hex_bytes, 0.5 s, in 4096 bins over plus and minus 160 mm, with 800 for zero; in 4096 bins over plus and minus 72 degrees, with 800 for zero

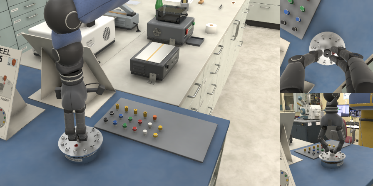R -182 575 673, 0 100 0, 5 0 -100, 22, tips 0 -23 176, 15 22 178, -15 21 178. Base. Camera 659, 0 55 84, 100 0 0

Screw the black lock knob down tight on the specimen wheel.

7D38087FF7F37FC1D5DBD800800800800800800800800800800800800
